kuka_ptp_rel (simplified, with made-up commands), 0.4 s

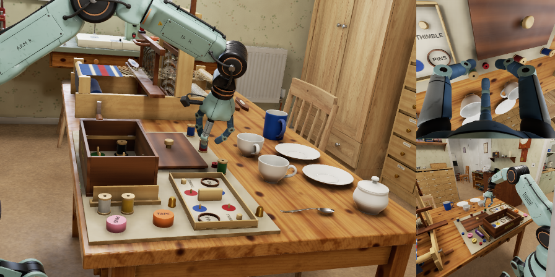R joints 20 33 69 25 73 -74, 564 -107 109, 3 35 -94, 69 67 27, 41, tips 0 -28 147, 24 14 147, -24 14 147. Torso joints 114. Base. Camera -51 -1200 524, 47 83 -31, 88 -45 12

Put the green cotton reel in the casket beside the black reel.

PTP_REL {A1 1.05, A2 10.99, A3 -16.74, A4 -0.32, A5 7.88, A6 6.32}
GRIP(40.9)
